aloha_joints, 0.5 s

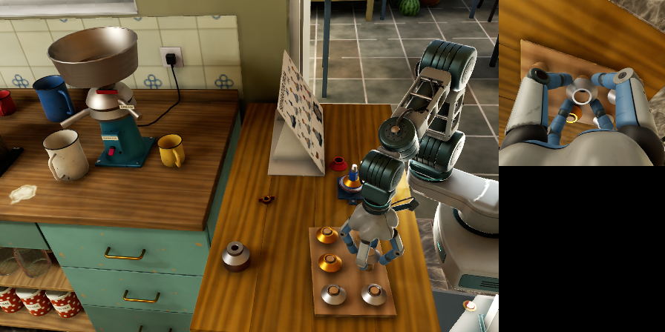R joints 27 -88 6 118 0 56 -12, 363 204 922, 0 0 -100, 30 95 0, 53, tips 0 -36 157, 36 0 157, 0 36 157, -36 0 157. Torso joints 544. Base. Camera 441 922 1769, 21 -75 -63, -97 -22 -7
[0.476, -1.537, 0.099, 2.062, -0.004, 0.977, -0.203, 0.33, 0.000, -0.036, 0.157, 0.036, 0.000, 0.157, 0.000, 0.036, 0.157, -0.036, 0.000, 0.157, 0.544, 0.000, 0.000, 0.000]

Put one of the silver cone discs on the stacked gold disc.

[0.502, -1.536, 0.061, 2.080, -0.004, 0.999, -0.229, 0.24, 0.000, -0.032, 0.156, 0.029, 0.000, 0.155, 0.000, 0.030, 0.155, -0.028, 0.000, 0.155, 0.544, 0.000, 0.000, 0.000]
